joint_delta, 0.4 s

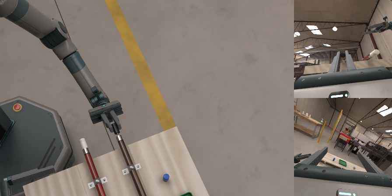R joints 34 79 -49 140 -7 -16 -118, 548 -214 314, 74 67 -7, 65 -68 33, 128. L joints 11 22 -43 67 -165 -69 15, 567 112 19, 56 -53 64, -71 -71 4, 20. Torso joints 765. Camera 845 -339 1444, -14 39 -91, 92 38 2

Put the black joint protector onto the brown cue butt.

R499500501499499501501500 L538518454472497471448480
